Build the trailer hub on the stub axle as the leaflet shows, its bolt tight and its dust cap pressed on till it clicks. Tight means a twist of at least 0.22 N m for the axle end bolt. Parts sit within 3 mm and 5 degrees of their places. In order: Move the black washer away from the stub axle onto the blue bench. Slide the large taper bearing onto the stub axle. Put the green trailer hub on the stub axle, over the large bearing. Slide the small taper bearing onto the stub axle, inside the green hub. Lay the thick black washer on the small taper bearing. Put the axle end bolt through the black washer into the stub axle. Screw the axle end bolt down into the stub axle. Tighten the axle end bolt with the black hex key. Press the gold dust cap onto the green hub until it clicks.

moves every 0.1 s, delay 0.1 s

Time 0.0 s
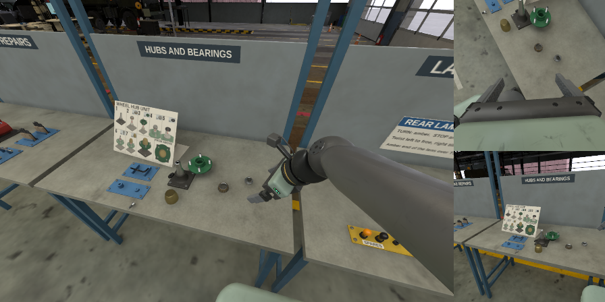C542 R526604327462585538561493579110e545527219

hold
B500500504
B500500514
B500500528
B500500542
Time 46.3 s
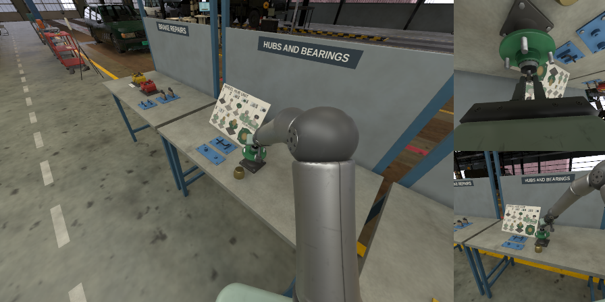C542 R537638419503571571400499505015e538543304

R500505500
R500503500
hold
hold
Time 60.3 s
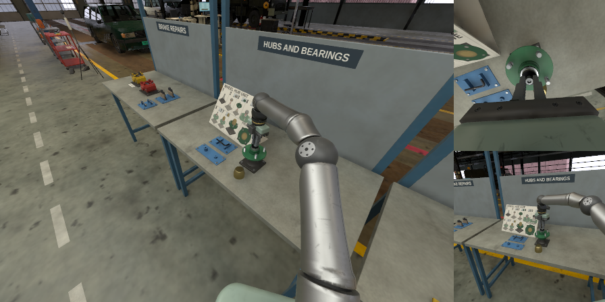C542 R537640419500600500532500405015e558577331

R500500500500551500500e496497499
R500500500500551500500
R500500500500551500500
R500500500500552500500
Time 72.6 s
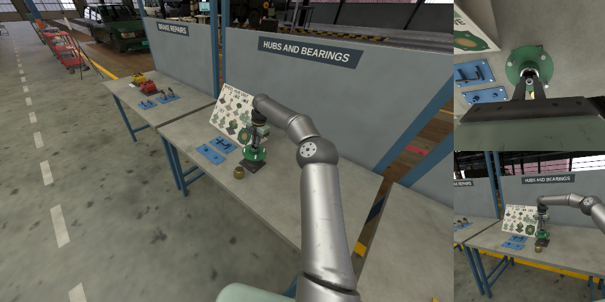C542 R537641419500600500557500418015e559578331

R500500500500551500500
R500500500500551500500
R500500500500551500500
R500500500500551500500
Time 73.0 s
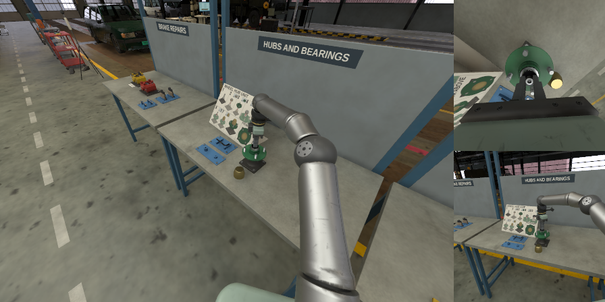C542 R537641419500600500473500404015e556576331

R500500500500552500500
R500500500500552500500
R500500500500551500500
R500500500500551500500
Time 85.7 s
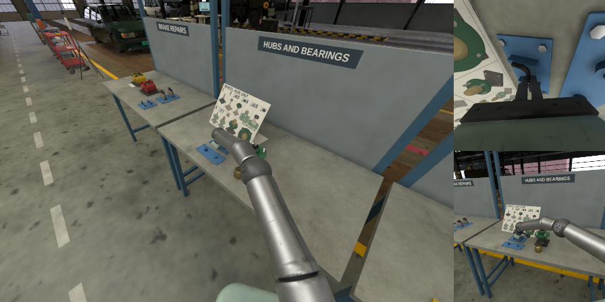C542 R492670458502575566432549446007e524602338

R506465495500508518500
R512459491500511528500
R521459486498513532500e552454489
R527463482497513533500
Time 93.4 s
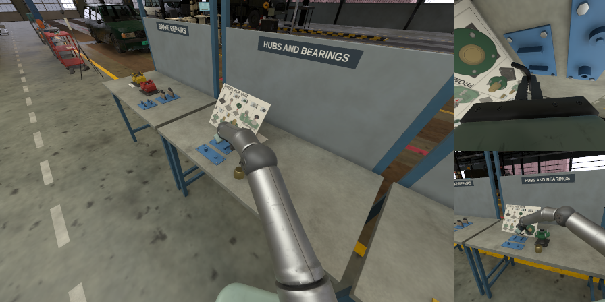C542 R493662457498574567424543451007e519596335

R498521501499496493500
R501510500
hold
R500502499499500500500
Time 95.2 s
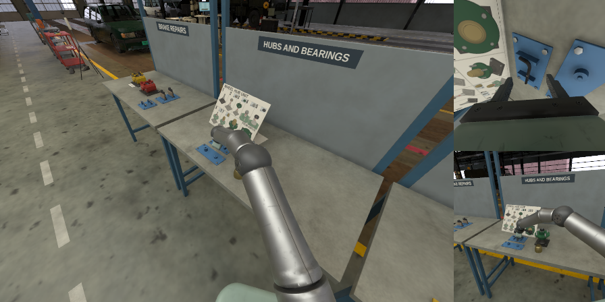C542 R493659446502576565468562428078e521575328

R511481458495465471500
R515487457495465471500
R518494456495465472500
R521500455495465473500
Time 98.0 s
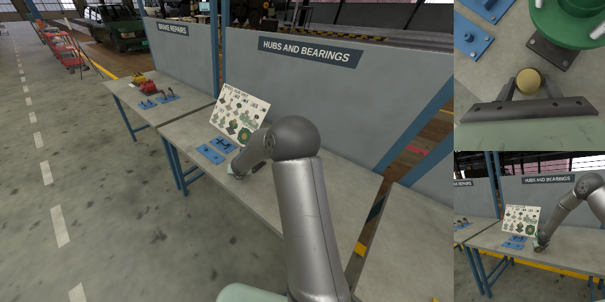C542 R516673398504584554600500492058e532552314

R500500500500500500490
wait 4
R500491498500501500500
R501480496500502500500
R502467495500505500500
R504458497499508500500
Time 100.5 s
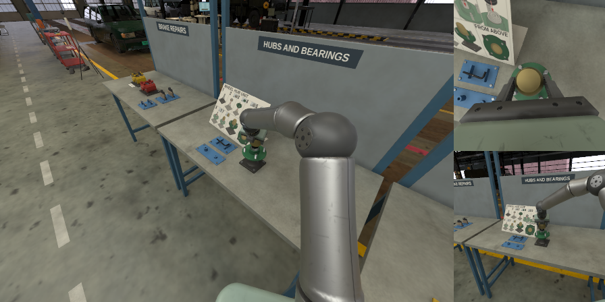C542 R537635420526584548588500452058e546549312

R500517499500500499500
R500517500
R500515500
R500512500
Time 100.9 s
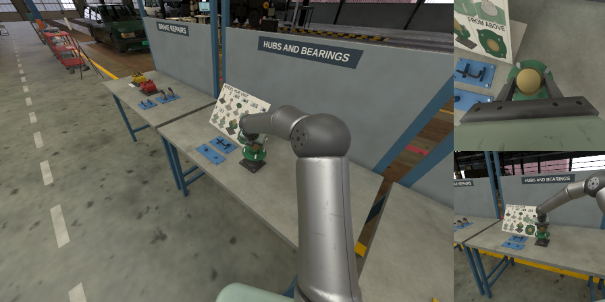C542 R537643420527584548588499452058e544552315

R500510500
R500509500
R500505500
hold
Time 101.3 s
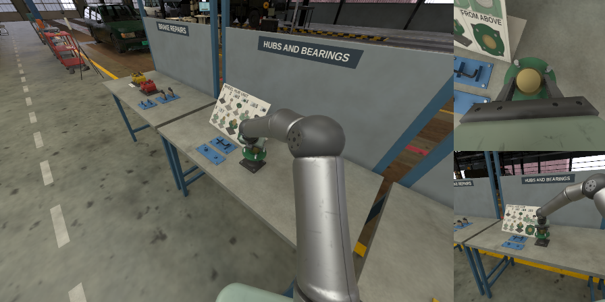C542 R537647420527584548588499452058e544553316

hold
R500502500
R500504500
R500506500
R500508500
R500510500
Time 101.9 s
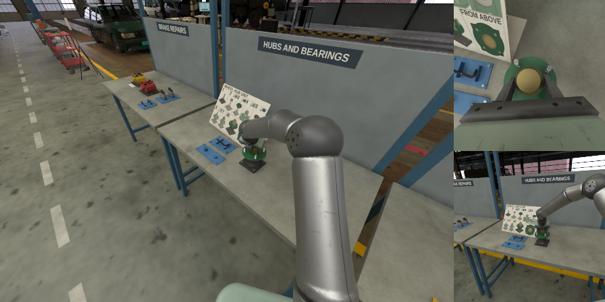C542 R537647420527583548588500452058e544553316

R500511500
hold
hold
R500513499
R500515499
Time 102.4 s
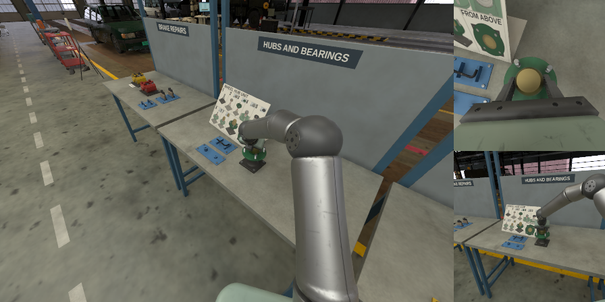C542 R537647420527583549588500452058e543553316

R500515499
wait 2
R500511499
R500507499499500501500
R500504499500500500500
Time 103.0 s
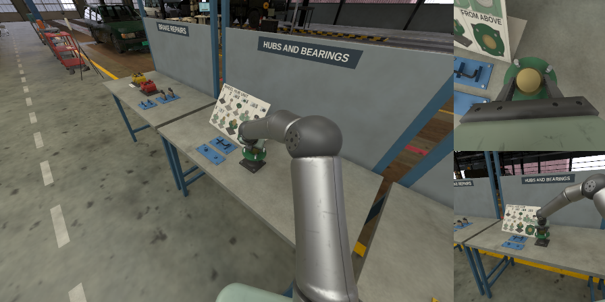C542 R537647420527583549588500452058e543553316

R500500499
hold
hold
R500500499500500500514
hold
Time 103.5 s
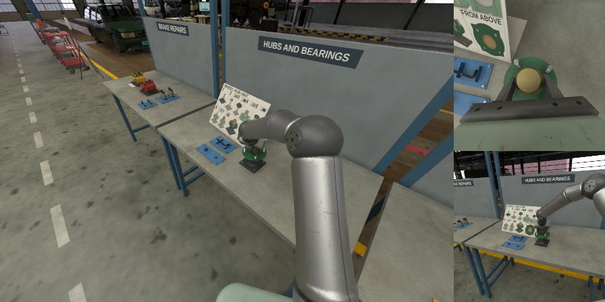C542 R537647420527583549588500452058e543553316

hold
hold
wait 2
R500491500
R500481500
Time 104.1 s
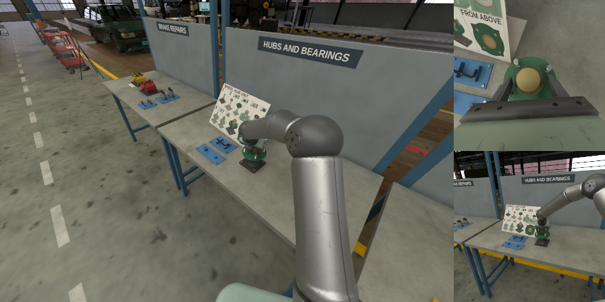C542 R537647419527583549588500452072e543552315

R500472500
R499468499
R497463496
R496462493
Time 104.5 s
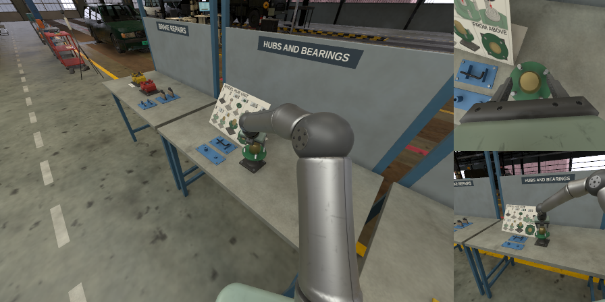C542 R537634419527583549588500452072e545547310

R495461491
R495462491
R495470492
R497480494
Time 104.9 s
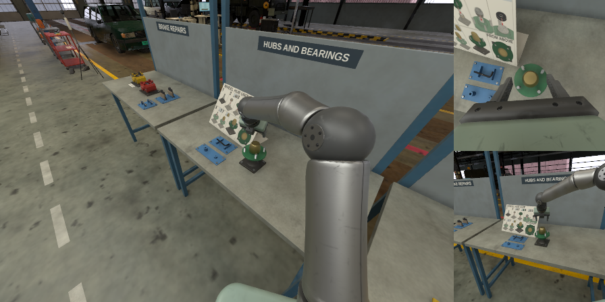C542 R535617415527583549588500452072e545542303

R499490497
hold
hold
hold
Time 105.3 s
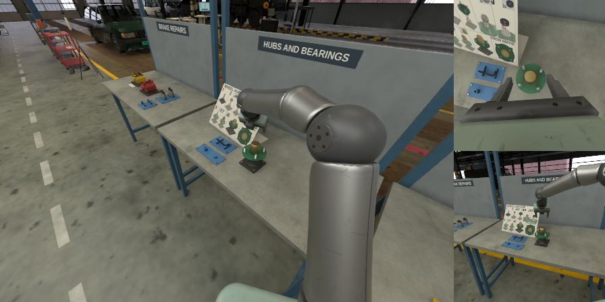C542 R534613414527583549588500452072e545541302

hold
hold
hold
hold
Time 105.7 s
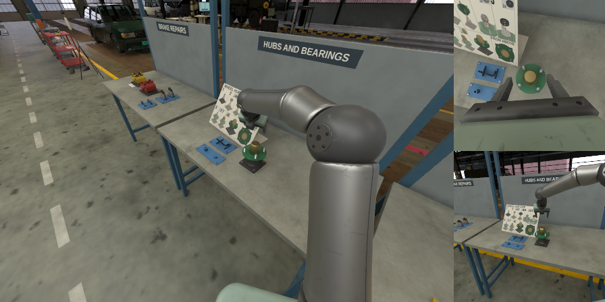C542 R534613414527583549588500452072e545541302

hold
hold
hold
hold
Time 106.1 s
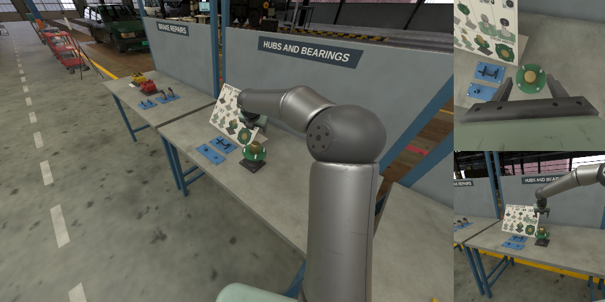C542 R534613414527583549588500452072e545541302

done
